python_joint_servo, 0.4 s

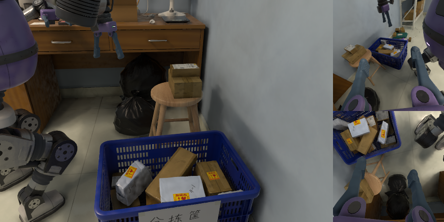R joints 6 75 -20 134 67 -96 33, 303 -376 736, -2 -10 -99, -25 96 -9, 100. L joints 10 22 -13 113 95 -85 122, 372 77 801, -14 -95 -29, -99 13 4, 100. Torso joints 98. Camera -276 -1123 998, 69 54 -49, 62 -78 1
right.servo_j([0.104, 1.317, -0.346, 2.345, 1.173, -1.671, 0.578])
right.gripper.move(0.100)
left.servo_j([0.180, 0.379, -0.229, 1.973, 1.659, -1.490, 2.124])
left.gripper.move(0.100)
torso.move(0.098)

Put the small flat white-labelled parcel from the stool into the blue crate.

right.servo_j([0.495, 1.129, -0.660, 2.173, 1.028, -1.867, 0.262])
left.servo_j([0.154, 0.352, -0.275, 2.077, 1.599, -1.451, 2.210])
torso.move(0.097)
